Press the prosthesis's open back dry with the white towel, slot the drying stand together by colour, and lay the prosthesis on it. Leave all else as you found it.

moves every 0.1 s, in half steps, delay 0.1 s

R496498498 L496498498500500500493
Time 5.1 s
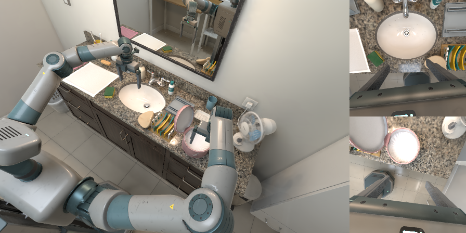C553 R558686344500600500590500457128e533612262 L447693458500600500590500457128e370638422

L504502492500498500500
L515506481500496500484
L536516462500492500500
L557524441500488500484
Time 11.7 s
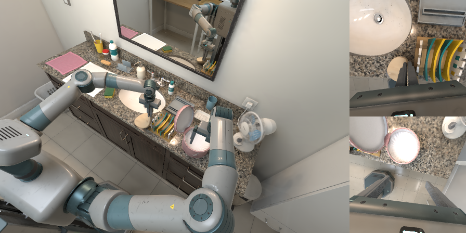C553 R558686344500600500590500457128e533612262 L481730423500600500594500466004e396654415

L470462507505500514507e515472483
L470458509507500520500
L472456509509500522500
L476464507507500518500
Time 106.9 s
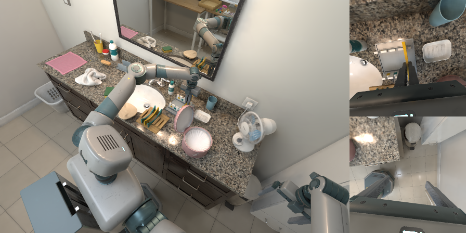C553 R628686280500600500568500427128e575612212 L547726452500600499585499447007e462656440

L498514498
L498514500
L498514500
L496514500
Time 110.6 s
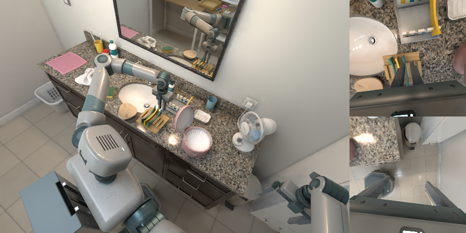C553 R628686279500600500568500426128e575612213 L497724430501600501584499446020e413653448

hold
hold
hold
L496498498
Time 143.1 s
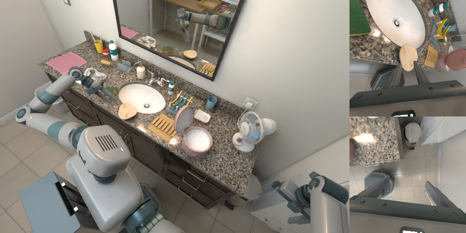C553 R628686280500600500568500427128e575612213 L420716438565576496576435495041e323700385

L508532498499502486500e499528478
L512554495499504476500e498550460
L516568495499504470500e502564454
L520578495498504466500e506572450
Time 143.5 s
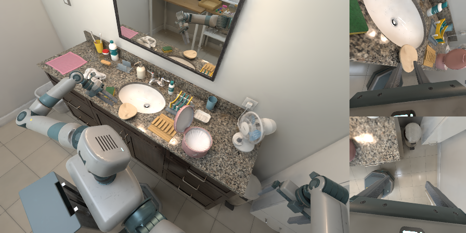C553 R628686280500600500568500427128e575612213 L422725437574567493567426494041e323706380

L522578495498504466500e510574454
L528566495499502472500
L536550494499502480500
L544530494
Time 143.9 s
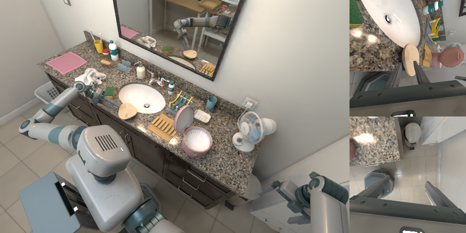C553 R627686280500600500568500426128e575612213 L426735437582556492556417494041e324717374

L548518494
L546510492500500498500
L540506494
L528504495
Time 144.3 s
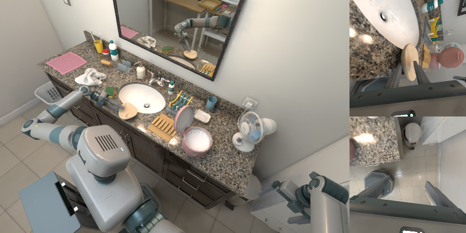C553 R628686280500600500568500427128e575612213 L433738436583554491554416494041e326717376

hold
hold
hold
hold
L500498498500500500474
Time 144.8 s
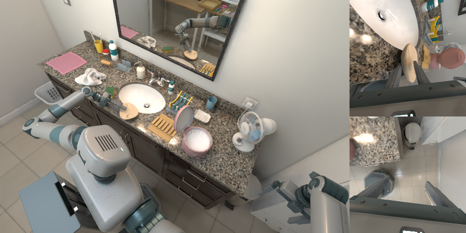C553 R628686280500600500568500427128e575612213 L435738436584554491554416494041e326717377

hold
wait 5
L500498498500500500497
hold
L500498498500500500497
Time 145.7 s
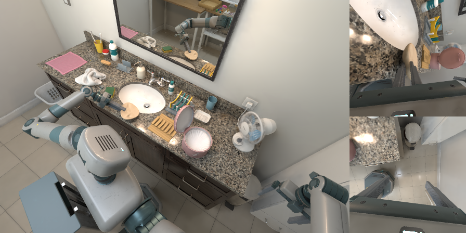C553 R628686280500600500568500426128e575612213 L435738436583554491554416494015e326717377

hold
L498498498500500500497
Le504508500
L498488498500500500497
L500474500
L502452500500500500497
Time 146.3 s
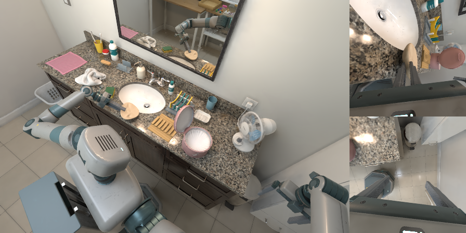C553 R628686280500600500568500426128e575612213 L435736436583555491554416495013e326717378

L506430500e499480522
L510410500500500498497e501474532
L514394501e504470540
L522386505e508462554
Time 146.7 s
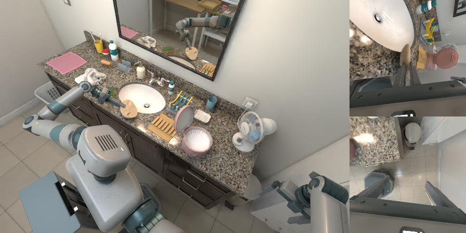C553 R628686280500600500568500426128e575612213 L437722436583555491554416495012e326713382

L532384507e515456565
L555396512500502498500e522448579
L579412516500506498500e532436597
L599438522502510498500e543428606
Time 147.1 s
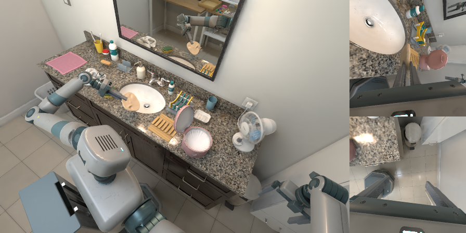C553 R628686280500600500568500426128e575612213 L446706438583555490554416494012e329705394

L613462525500510498500e549424606
L621482527500510498500e559420605
L625492528500510498500e567416603
L627496528502510500500e575414601
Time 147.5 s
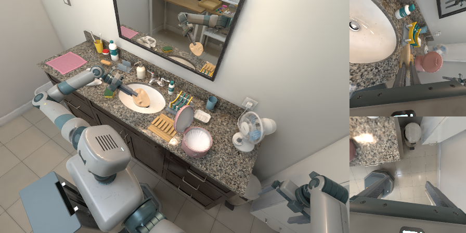C553 R628686280500600500568500427128e575612213 L466703443582554484554416490012e338692412

L628498530502510498500
L628498530502510498497
L628498530500510498500
L628498530500510500500
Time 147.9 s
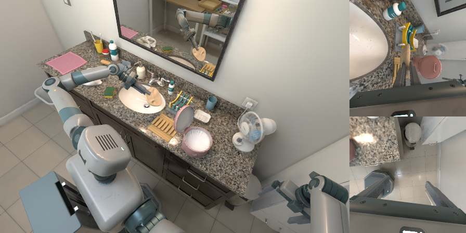C553 R628686280500600500568500427128e575612213 L484703447581554480553416487012e352676427

L628500530502510500500
L628500530502508498500
L628498530502508498500
L628498530500508498500e633468558
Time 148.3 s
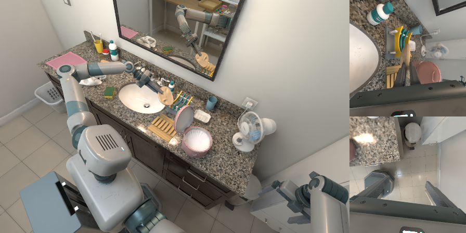C553 R628686280500600500568500427128e575612213 L505703452580555475552416484011e372664438

L628498530500510498500e637478552
L621508528500510498500
L613522527502510498500
L589542522502508498500e601530529
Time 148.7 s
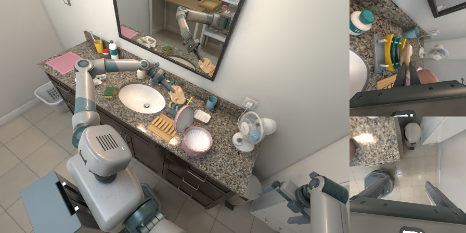C553 R628686280500600500568500427128e575612213 L527705458578555469551416480011e393661446

L559562517e569548521
L529572513e539560514
L506572508500500498500e514558507
L496562504e504548504
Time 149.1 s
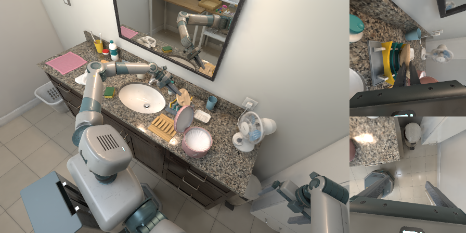C553 R628686280500600500568500427128e575612212 L533715460578555468551416479011e402669449

L492552502e502532502
L494536500
L496520500
L498508498
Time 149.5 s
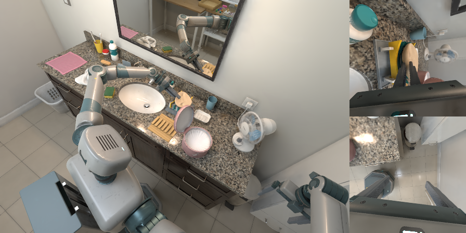C553 R628686280500600500568500426128e575612213 L532722460578554468550416479011e401673449

hold
hold
L500498498
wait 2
L502496498500500500521
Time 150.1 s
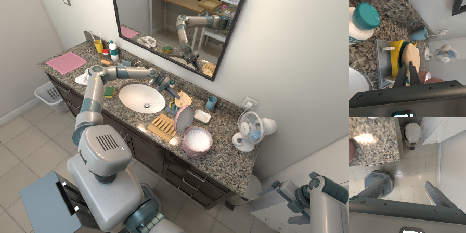C553 R628686280500600500568500427128e575612213 L532723460578554468550416480011e401673449

L502494496
hold
L498492498
L488488503
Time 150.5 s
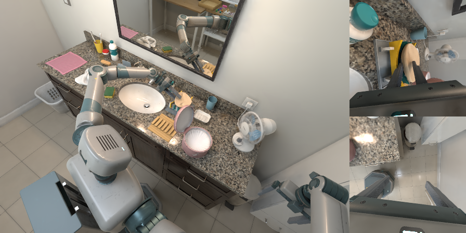C553 R628686280500600500568500426128e575612213 L532722460578554468550416480032e402673449

L476480507
L464472512
L457466516500500500503
L451460518
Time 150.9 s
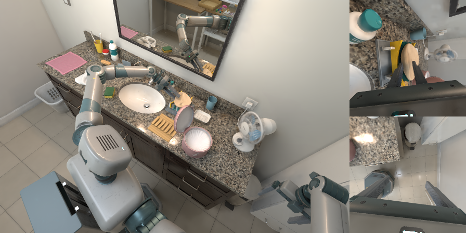C553 R628686280500600500568500427128e575612213 L527718462578554469550416480035e398672448

L451452518500500500509
L449440518
L445426519500500500511
L445414521e465474488
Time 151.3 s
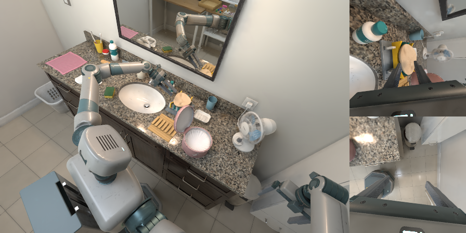C553 R628686280500600500568500426128e575612213 L519709466578554469551416480056e392670447

L445412521500500500505e471472489
L453422516e478478491
L462438512e484482493
L476462507
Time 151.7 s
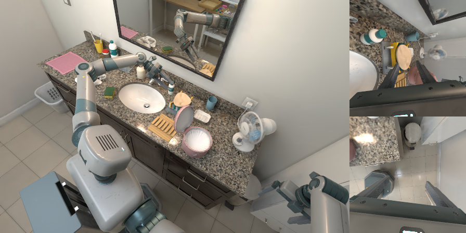C553 R628686280500600500568500426128e575612213 L511697468578554469551416480061e387666445

L488480503
hold
L498496498
hold
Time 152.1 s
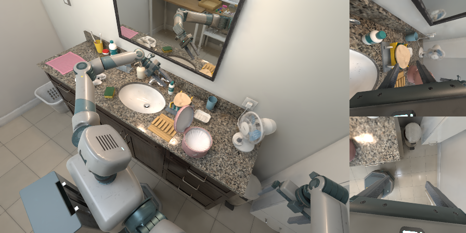C553 R628686280500600500568500426128e575612213 L511696469578555469551416480061e386665445

hold
hold
hold
hold
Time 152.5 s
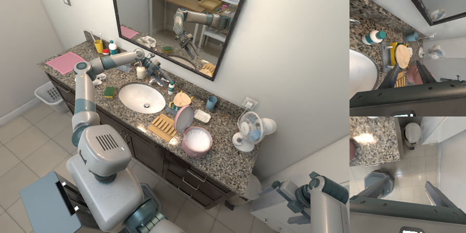C553 R628686280500600500568500427128e575612213 L511695469578554469551416480061e386665445

hold
hold
hold
hold
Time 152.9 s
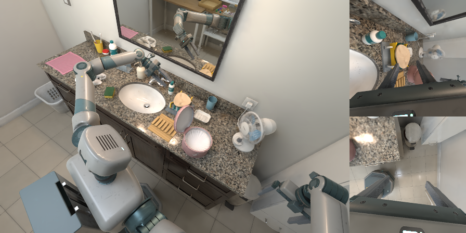C553 R628686280500600500568500427128e575612213 L511696469578554469551416480061e386665445

done
